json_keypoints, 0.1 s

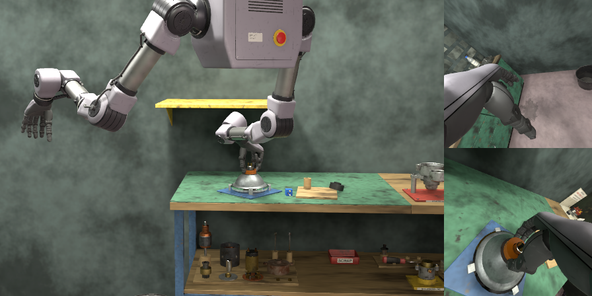R 459 -364 96, 0 1 -100, 17 -99 -1, 45, tips 15 15 124, 23 75 125, 5 76 125, -11 40 61, -27 38 55. L 593 425 273, 0 0 -100, -100 0 0, 96, tips 15 12 123, 26 -105 124, 5 -106 125, -16 -106 122, -40 -102 103. Base. Camera -1390 1046 530, 81 -56 -15, -57 -82 0
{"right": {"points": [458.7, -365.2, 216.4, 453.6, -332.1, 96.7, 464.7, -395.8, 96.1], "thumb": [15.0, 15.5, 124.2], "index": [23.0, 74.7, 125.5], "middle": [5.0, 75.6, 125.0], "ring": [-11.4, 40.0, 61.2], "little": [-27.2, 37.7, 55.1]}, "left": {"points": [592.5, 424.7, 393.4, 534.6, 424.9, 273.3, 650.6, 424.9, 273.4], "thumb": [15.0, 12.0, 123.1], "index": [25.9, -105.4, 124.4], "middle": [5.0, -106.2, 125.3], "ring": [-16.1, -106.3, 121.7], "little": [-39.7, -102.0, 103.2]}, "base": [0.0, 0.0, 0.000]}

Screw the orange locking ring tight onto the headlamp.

{"right": {"points": [458.0, -365.2, 216.4, 466.2, -340.8, 96.6, 449.1, -387.6, 96.3], "thumb": [16.5, 37.1, 120.0], "index": [22.1, 61.5, 123.1], "middle": [5.0, 63.1, 121.2], "ring": [-11.4, 40.0, 59.0], "little": [-27.1, 37.7, 54.2]}, "left": {"points": [592.5, 424.7, 393.3, 534.5, 424.8, 273.3, 650.5, 424.8, 273.3]}, "base": [-0.1, 0.2, 0.000]}
